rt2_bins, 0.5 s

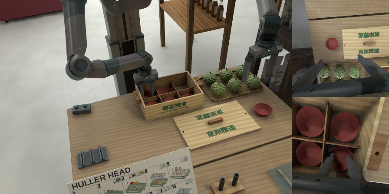R 318 -16 751, 0 0 -100, -10 -99 0, 46. L 624 441 948, 0 0 -100, 0 -100 0, 128. Base. Camera 1349 -341 1692, -72 22 -66, 35 93 -8

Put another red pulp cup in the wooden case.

0 129 128 131 128 128 128 183 133 133 110 128 128 128 67 128 128 128
